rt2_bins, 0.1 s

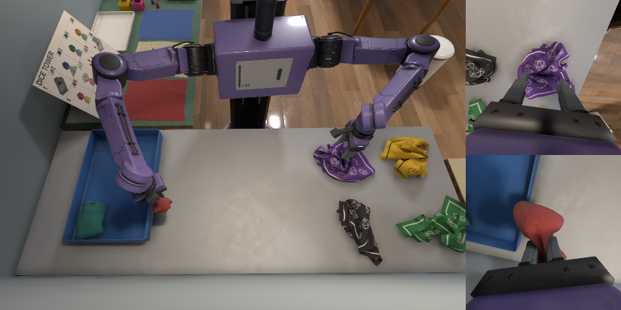R 521 -402 931, 0 1 -100, -42 91 1, 16. L 391 287 932, 0 0 -100, -99 12 0, 61. Base. Camera 766 -151 1757, -42 2 -91, 8 100 -1

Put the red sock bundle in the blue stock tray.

0 132 112 125 128 128 114 225 128 128 128 128 128 128 90 128 128 128
